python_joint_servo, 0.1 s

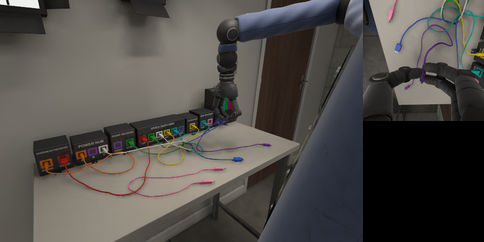R joints 125 55 -124 122 -82 12 156, 632 -391 143, 0 -9 -100, 100 -10 1, 3, tips 0 -14 158, 15 10 158, -15 12 160. Torso joints 660. Base. Camera 82 250 423, 77 -55 -33, -58 -81 0
arm.servo_j([2.185, 0.968, -2.161, 2.121, -1.427, 0.202, 2.729])
arm.gripper.move(0.003)
arm.move_thumb(0.000, -0.014, 0.158)
arm.move_index(0.015, 0.010, 0.158)
arm.move_middle(-0.015, 0.012, 0.160)
torso.move(0.660)
base.move(0.000, 0.000, 0.000)

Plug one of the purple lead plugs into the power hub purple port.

arm.servo_j([2.227, 0.864, -2.168, 2.116, -1.365, 0.265, 2.633])
arm.gripper.move(0.000)
arm.move_thumb(0.000, 0.007, 0.143)
arm.move_index(0.015, -0.006, 0.149)
arm.move_middle(-0.015, -0.008, 0.148)
base.move(0.000, 0.000, 0.001)
